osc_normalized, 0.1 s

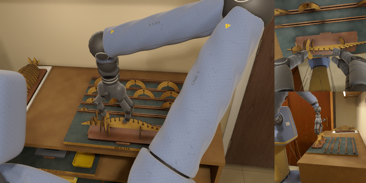R 581 -78 144, 1 0 -100, -16 -99 0, 77, tips 0 -51 176, 15 48 178, -15 48 178. Base. Camera -147 -307 905, 75 14 -65, 14 -99 -4

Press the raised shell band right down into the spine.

[-0.001, 0.003, -0.013, -0.046, 0.005, 0.001, -0.02, 0.000, 0.000, 0.000, 0.000, 0.000, 0.000, 0.000, 0.000, 0.000, 0.000, 0.000, 0.000]
